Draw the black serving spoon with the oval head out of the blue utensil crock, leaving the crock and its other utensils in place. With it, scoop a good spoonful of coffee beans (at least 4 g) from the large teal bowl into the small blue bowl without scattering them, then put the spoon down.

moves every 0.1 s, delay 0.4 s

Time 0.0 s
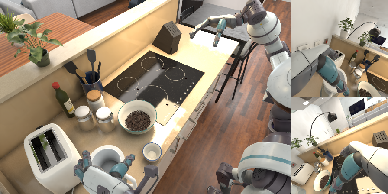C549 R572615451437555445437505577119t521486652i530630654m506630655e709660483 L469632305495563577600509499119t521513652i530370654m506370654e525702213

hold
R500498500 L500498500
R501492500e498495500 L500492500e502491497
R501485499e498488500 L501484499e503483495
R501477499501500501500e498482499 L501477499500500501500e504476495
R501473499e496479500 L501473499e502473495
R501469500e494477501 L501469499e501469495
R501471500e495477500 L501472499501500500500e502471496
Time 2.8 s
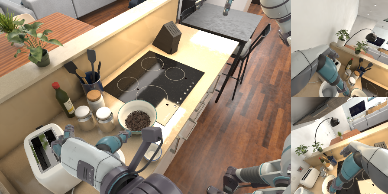C549 R572577451437554445437505577119t521486652i530630654m506630655e709624478 L469595305496563578600509498119t521514652i530370654m506370654e532661209

L488511552495499503500t500490500i500510500m500511500
L489511552495499503500t500489500i500510500m500511500e477476514
L490511551495499503500t500489500i500510500m500511500e473487527
L490511552495499503500t500489500i500511500m500511500e471498539
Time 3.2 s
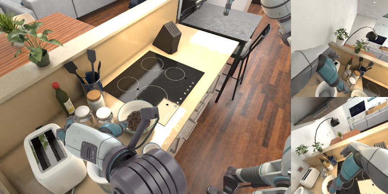C549 R572577451437554445437505577119t521486652i530630654m506630655e709624478 L466599321494568573599511498101t522503653i530382655m506381654e527652208

L489513553495499503500t500489500i500511500m500511500
L489512555495500503500t500490500i500511500m500511500
L489513556495500503500t500490500i500510500m500510500
L490512555495499504500t500492500i500505500m500505500
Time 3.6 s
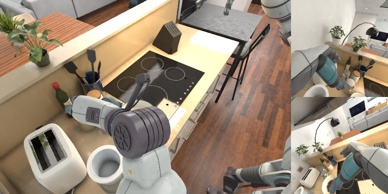C549 R572577451437554445437505577119t521486652i530630654m506630655e709624478 L462604342490574567599515498075t522490653i530395655m506395654e517645218

L490512555495499504500t500498500i500504500m500504500
L490512555494499503500t500498500
L489512555494500503500t500498500i500504500
R500500501500500500500 L489512555494500503500t499500500i500501500
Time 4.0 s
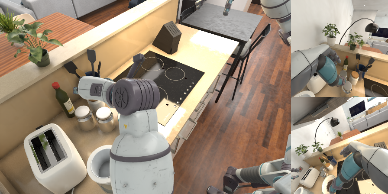C549 R572577451437554445437505577119t521486652i530630654m506630655e709624478 L458609361488578562598518497054t522479653i530405655m506405654e507647240

R500500500 L490513555495499503500t500499500i500499500
L490513555495499503500e492497550
L490513555495499504500e494495549
L489512555494499504500e496494550
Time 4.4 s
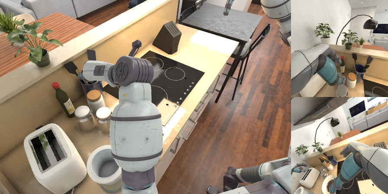C549 R572577451437554445437505577119t521486652i530630654m506630655e709623478 L454615383484582555598521496050t522478653i530408655m506407654e501648263

L490512555494499504500e499493551
L490512555494500503500e501492550
L490513555495500503500e502492550
L489514554495499503500e504491549
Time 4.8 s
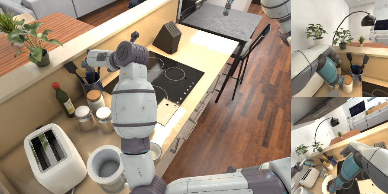C549 R572577451437554445437505577119t521486652i530630654m506630655e709624478 L450621406480586548597525495050t521477653i530407655m506407654e499646283

L488517551496499503500e506493545
L488517546497500503500e508494539
L489518534
L492513522
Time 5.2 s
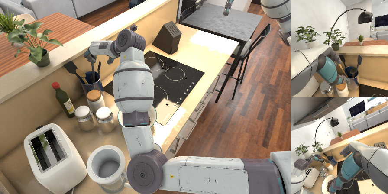C549 R572578451437555445437505577119t521486652i530630654m506630655e709624478 L446627427477589540596528493050t521477653i530407655m506407654e500643304

R500499499 L495507511
hold
hold
hold
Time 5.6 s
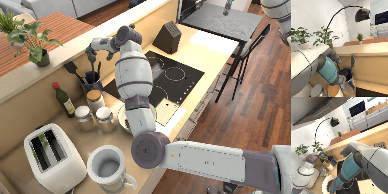C549 R572577452437554445437505577119t521486652i530630654m506630655e709624478 L441633442475590537595530492050t521477653i530407655m506407654e503641316

L499505501t500499500i500502500m500501500
L497511501t500495500i500505500m500505500
L494520500i500506500
L492524500t500495500i500506500m500505500
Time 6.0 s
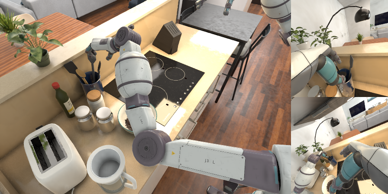C549 R572577451437554445437505577119t521486652i530630654m506630655e709624478 L441634443475589537595530492050t521477653i530407655m506407654e504641317

L491527500t500496500i500506500m500505500
L492525501500501500500t500496500i500506500m500505500e502508496
L494521501t500495500i500506500m500505500e501505496
L496515500t500495500i500506500m500505500
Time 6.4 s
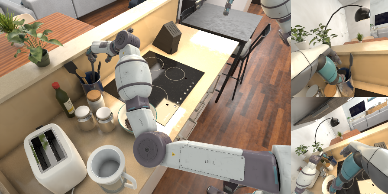C549 R572577451437554445437505577119t521486652i530630654m506630655e709624478 L439642444475589537595530492039t522472653i530413655m506412654e505644317

L498509500t500495500i500506500m500505500
Lt500495500i500506500m500505500
Lt500495500i500506500m500505500
Lt499495500i500506500m500505500
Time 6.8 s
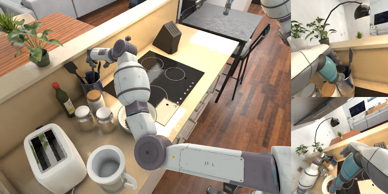C549 R572577451437554445437505577119t521486652i530630654m506630655e709624478 L436649444475589538595530491029t522468654i530420655m506418654e505647315

Lt499495500i500506500m500505500
Lt500495500i500507500m500505500
Lt500494500i500502500m500505500
Lt500494500i500500499m500505500
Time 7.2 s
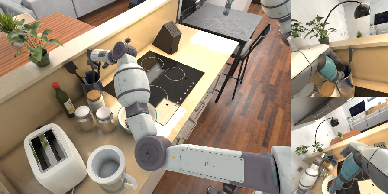C549 R572577451437554445437505577119t521486652i530630654m506630655e709624478 L436650444475589538595530491016t522462654i530427655m506424655e506648315

Lt500499500m500505500
Lt500493498i500508498m500502499
Lt502481493i499517495m500505497
Lt503468487i499523492m500508495
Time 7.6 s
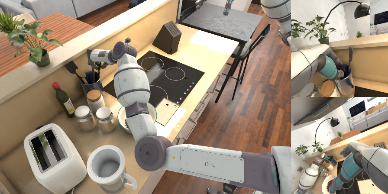C549 R572577451437554445437505577119t521486652i530630654m506630655e709624478 L436650444475589538595530491006t521457654i530430655m506430655e506648315

Lt504466485i499522490m501510494
Lt505465485i500523490m501512494
hold
Lt505466485
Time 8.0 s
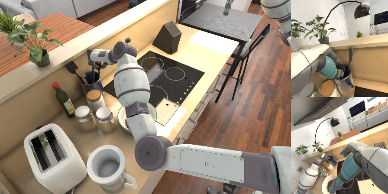C549 R572577451437554445437505577119t521486652i530630654m506630655e709624478 L436650444475589538595530491003t521455653i529434655m506431654e506648315

Li502523490m500511495
Rt500501501i500499501m500498500 L500499500
Rt500505501i500495501m500495500 L502492499
Rt500508501i500492501m500492500 L506481499
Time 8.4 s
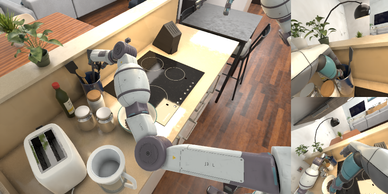C549 R572577451437554445437505577119t521486652i530630654m506630655e709624478 L436650444475589538595530491002t519455653i525434655m506432654e506648315

Rt500511501i500491500m500490500 L510468499
Rt500512501i500495499m500489500 L514460500
Ri500497498m500489500 L515457499e494480505
Ri500496499m500489500 L515456500e494478505
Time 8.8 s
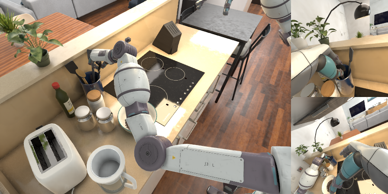C549 R572577451437554445437505577110t521491653i530619657m506624654e709624478 L437645444475589538595530491002t521455653i532434655m505432654e505647315

Rt500501498i500493499m500489500 L513457499e495478507
Rt500504499i500491500m500489500 L513456499e497478508
Rt500508500i500490500m500489500 L514456499e497478508
R500501500t500510500i500489500m500489500 L515457498e498479507
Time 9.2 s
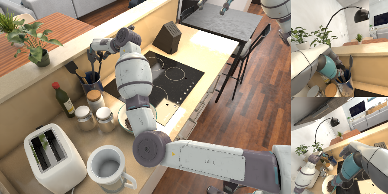C549 R572577451437554445437505577090t522503654i530615655m506612654e709624478 L443630443475589538595531492002t521455653i532434655m505432654e503639317

R498504498502498499500t500511500i500489500m500489500 L519464495501503501500e497488498
R495507495504496499500t500510500i500489500m500495500 L524473491503506503500e495499486
R490512490505493499500t500510500i500495500m500496500 L528492484506511505500e495518469
R487515487506491498500t500510500i500495500m500498500 L532506479508514507500e496532456
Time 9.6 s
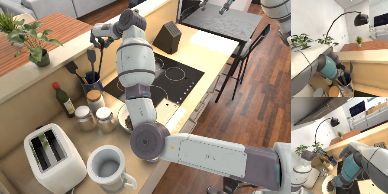C549 R572577451437554445437505577067t522511654i530601655m506596655e709624478 L449610442475589538595531491002t521455653i532434655m505431654e502631320

R485515486507489498500t500501500m500497500 L534511477509516508500
R486517486508489498500t501511498i500489498m500494499 L536512477508517508500
R487516488508490498500t500501500i500498500m499500500 L537511478509517508500
R487516488507490497500t500504500i500498500m500500499 L537510478509517508500e506529449
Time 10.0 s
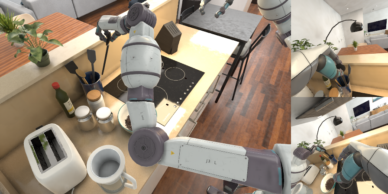C549 R568583447444560443429501570048t522523654i530593655m506591654e704626479 L462607436474583550589540480002t522455653i532434655m505431654e500636310

R487517487507489497500t499498501i500504501m500503501 L537511479509517508500t505466485i497523489e507526448
R486518486507489498500 L536510478509517508500e509523449
R486517487507490498500 L536512478509517507500e512522449
R486516487507490498500 L536511478509517507500e513519449
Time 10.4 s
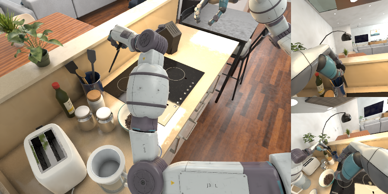C549 R563590442456568442419497558042t522526653i530588654m506589654e695630480 L477610427478573565577553466002t522455653i532434655m505431654e501650289

R487516487508489498500 L537510478509517508500e515515450
R487519486508489498500 L537512479509517508500e515513451
R487517486507490498500 L536510479509517508500e516509452
R486518487507490497500 L535512479509517508500e515505453
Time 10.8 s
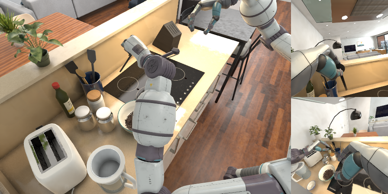C549 R558597437467575443411494545044t521526654i530590655m506591655e686633481 L492613418487562577562566457002t520455653i527433655m505432654e504658269

R486516487507490498500 L536510479510517508500
R486517487507490498500 L536512479509517507500
R487517486508489498500 L535510479509518508500
R487518485508489498500 L535509479509518508500
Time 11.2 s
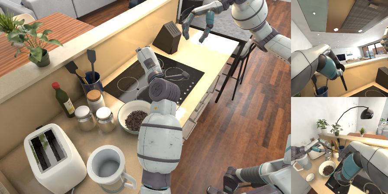C549 R552605431478582447405494530044t521526654i530590655m506591655e676635481 L507617409498551586543578455002t520455653i527433655m505432654e510662250

R487521485507490498500 L535511479509517508500
R487522485507491498500 L536511480509517508500
R490521486505493498500 L536511481509518508500
R494520488503496499500 L534510481508517507500
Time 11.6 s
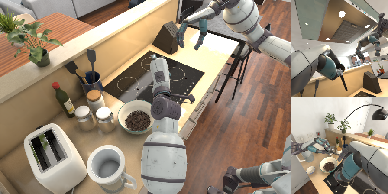C549 R548612427487587453402494516044t521526654i530590655m506591655e666637480 L521620401512542590526586457002t520455653i527433655m505432654e514659234

R497521490501498500500 L528508484507514506500
R499520490501498500500 L522506488505511505500
R499521491 L513504494
R498520491
